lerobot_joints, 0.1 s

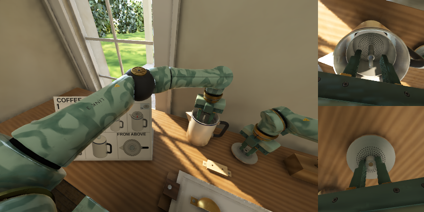R joints 100 36 -111 82 -109 83 -113, 553 -230 46, 0 1 -100, -72 -69 -1, 21. L joints 104 -3 -103 51 135 -101 84, 574 -16 145, -1 -1 -100, -1 -100 1, 40. Torso joints 320. Base. Camera 153 35 517, 72 32 -62, 40 -91 0
{"right_j1.pos": 100.0, "right_j2.pos": 35.9, "right_j3.pos": -111.3, "right_j4.pos": 81.8, "right_j5.pos": -108.9, "right_j6.pos": 83.1, "right_j7.pos": -113.0, "right_grip.pos": 19, "left_j1.pos": 104.4, "left_j2.pos": -3.0, "left_j3.pos": -103.0, "left_j4.pos": 51.2, "left_j5.pos": 135.2, "left_j6.pos": -101.0, "left_j7.pos": 83.6, "left_grip.pos": 37, "t1.pos": 319.5, "forward.pos": 0.0, "left.pos": 0.0, "turn_left.pos": 0.0}

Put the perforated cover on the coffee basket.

{"right_j1.pos": 105.5, "right_j2.pos": 39.2, "right_j3.pos": -111.6, "right_j4.pos": 83.3, "right_j5.pos": -107.3, "right_j6.pos": 87.9, "right_j7.pos": -117.8, "right_grip.pos": 0, "left_j1.pos": 108.9, "left_j2.pos": -2.7, "left_j3.pos": -101.1, "left_j4.pos": 50.9, "left_j5.pos": 140.4, "left_j6.pos": -106.9, "left_j7.pos": 85.9, "left_grip.pos": 37, "t1.pos": 319.7, "forward.pos": 0.0, "left.pos": -0.1, "turn_left.pos": 0.0}
